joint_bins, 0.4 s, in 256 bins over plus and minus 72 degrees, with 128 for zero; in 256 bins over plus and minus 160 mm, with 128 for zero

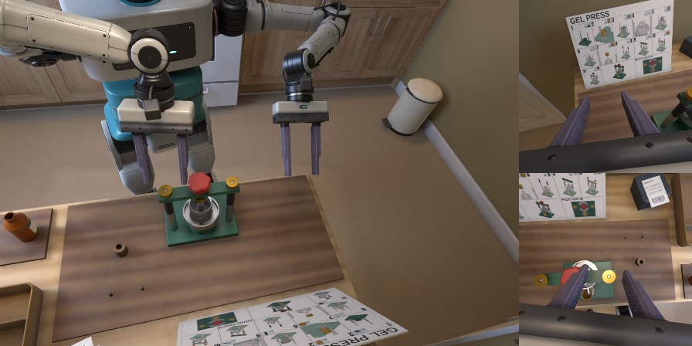R joints 135 19 -113 106 -69 77 102, 443 -75 296, 30 -10 -95, -41 -91 -3, 64. L joints 83 76 -79 133 -124 56 48, 517 236 256, 74 -24 -62, -31 -95 0, 59. Torso joints 375. Base. Camera 840 -124 860, -48 35 -81, 44 89 12

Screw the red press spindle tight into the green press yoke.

136 168 121 171 90 105 91 127 128 128 128 128 128 128 128 117 127 128 128 128
